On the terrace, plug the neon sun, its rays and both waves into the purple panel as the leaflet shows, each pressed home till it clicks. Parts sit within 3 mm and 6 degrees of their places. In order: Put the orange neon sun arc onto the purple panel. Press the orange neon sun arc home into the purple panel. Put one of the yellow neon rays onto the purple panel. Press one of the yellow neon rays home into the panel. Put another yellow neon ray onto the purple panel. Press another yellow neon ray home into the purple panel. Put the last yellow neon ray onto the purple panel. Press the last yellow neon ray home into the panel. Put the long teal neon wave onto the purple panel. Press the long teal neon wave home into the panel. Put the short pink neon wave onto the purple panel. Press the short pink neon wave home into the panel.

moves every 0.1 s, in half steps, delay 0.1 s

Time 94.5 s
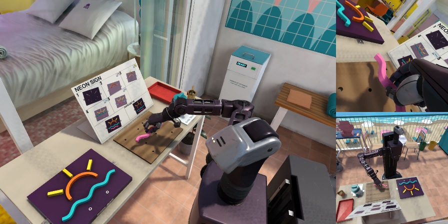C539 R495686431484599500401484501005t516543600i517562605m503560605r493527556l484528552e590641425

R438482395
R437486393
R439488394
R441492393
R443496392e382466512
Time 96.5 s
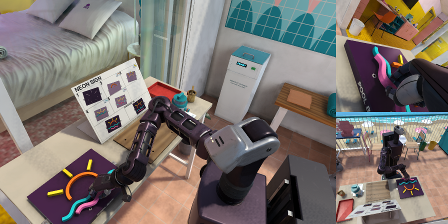C539 R454693351484599500401484502005t516543600i517562606m503560605r493527556l484528552e504636414

hold
hold
hold
R504498500
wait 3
R499502498499494503500
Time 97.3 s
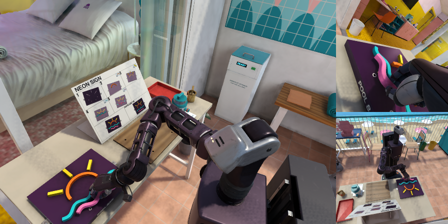C539 R454693351484599500401484501005t516543600i517562606m503560605r493527556l484528552e505636414

R500502500500490507500
R501504502499484510500
R502504503500482512500
R501504502501484509500
R500502500500488507500
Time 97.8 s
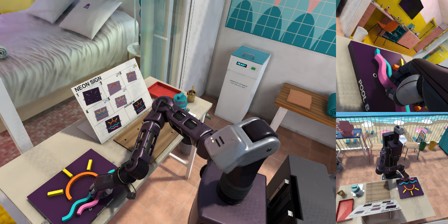C539 R454694352478598498403478491005t516543600i517562606m503560605r493527556l484528552e508638416

R501500497
hold
hold
R502502499
R502506499
R502508499
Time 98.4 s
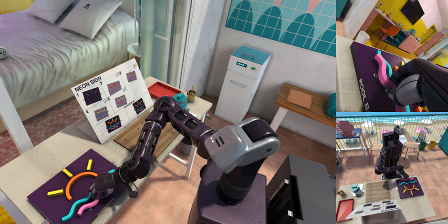C539 R454694352476597496404476488005t516543600i517562606m503560605r493527556l484528552e510639418

R501510497e497498499
R501510497e496498498
R501510497e499506498
R501510497e500508500
R500510500e500506500
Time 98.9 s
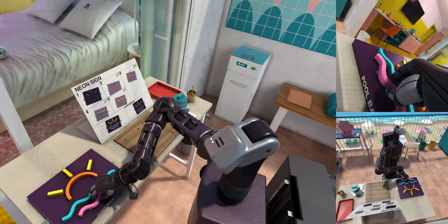C539 R454697352476597496404476488005t516543600i517562606m503560605r493527556l484528552e510639418

R499508498e500506500
hold
hold
hold
hold
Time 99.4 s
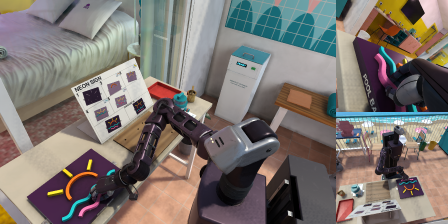C539 R454698352476597496404476488005t516543600i517562605m503560605r493527556l484528552e510641418

Rt496489504i500512500m500513500
Rt495483506i499516500
Rt494478506i499517499m501513499
R502502499t497486503i500505499m500506499
Rt498490502i501496500m499500500
R503506501502500499500t499493502i501493501m500497501
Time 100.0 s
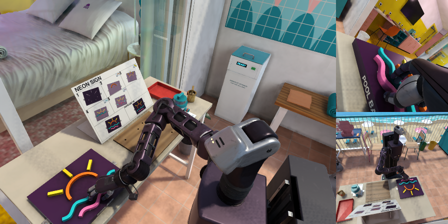C539 R454697352476597496404475488030t512533604i516578605m504574604r493527556l484528552e510640418

Rm500497501
R502506499i500497500
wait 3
R503500498499502498500
R505496497498506497500
R506490494496510493500
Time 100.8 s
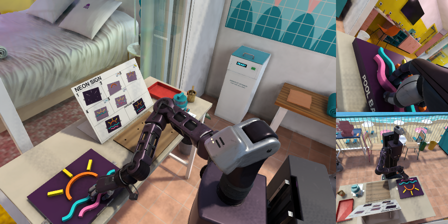C539 R454697352476597497404476488025t512533604i517570606m503571605r493527556l484528552e510640418

R508488493495512491500t499494501
R517488493495514491500
R524492493496514493500
R524500493497512495500
R518506494498508497500
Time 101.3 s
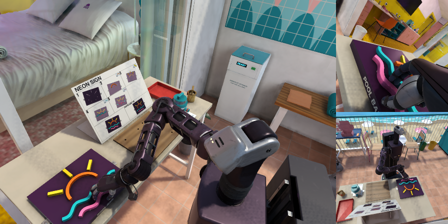C539 R457695351481598495402481499033t511525606i517570606m503571605r493527556l484528552e508639417

R510514497
R503520498m500498501
R502526499m500494501
R502532499i501500500m500491502
R502536499i501501500m500489502
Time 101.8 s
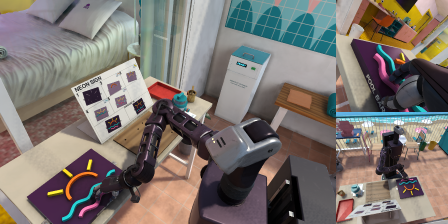C539 R459696351480598495402480502035t511525606i517571605m503574604r493527556l484528552e508641416

R502536499m500490503
R500536500i502500500m501490503
R500536500m501491504
hold
Ri500499500
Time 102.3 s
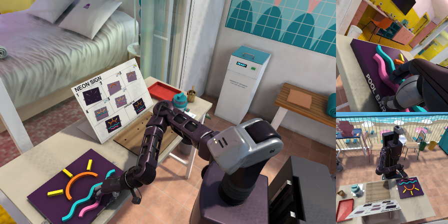C539 R459696351477597496403477502035t511525606i519571605m504574604r493527556l484528552e508643416

Ri499499500
R500522500t502481499i499502500m500497501r498513532l499505524e497490499
R502498499t502478499i499505500m500501501r495546546l496525539
R510464494r496543538l492548533
R527428486r499529512l495541514
R544414481r501514501e493390492
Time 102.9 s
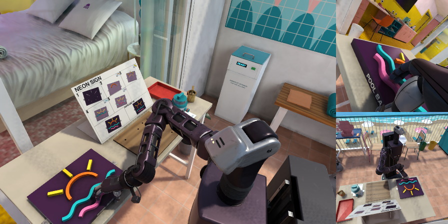C539 R460694351481598495402481502056t513506605i518575605m504575605r489562601l480553592e508639416

R538442482l500508498e491404489
Rr500506500e494446490
hold
R500500500
hold
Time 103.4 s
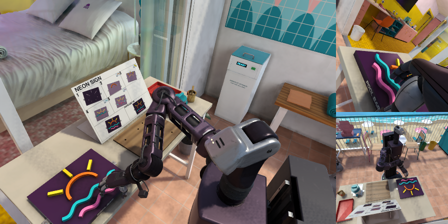C539 R466683348482598495402482502060t513503605i518576605m504575606r490576602l477577591e507625415

hold
hold
hold
R499502498
hold
hold
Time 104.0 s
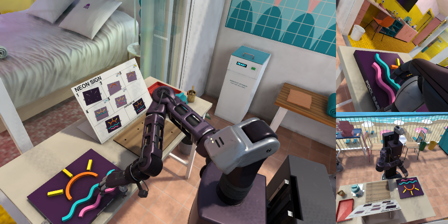C539 R466683348483598495402483502060t513503605i518576605m504575606r489576602l477577591e507625415

hold
hold
hold
R501500497
hold
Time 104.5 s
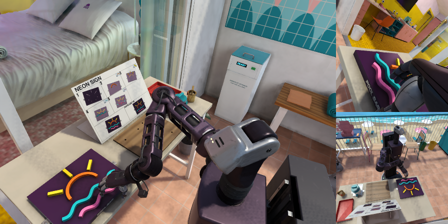C539 R466683348483598495402483502060t513503605i518576605m504575606r489576602l477577591e507625415

hold
hold
hold
hold
hold
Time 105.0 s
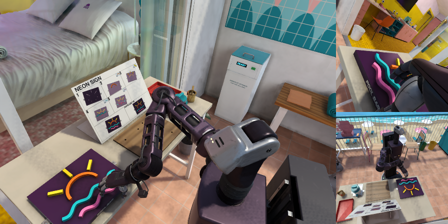C539 R466683348483598495402483502060t513503605i518576605m504575606r489576602l477577591e507625415

done
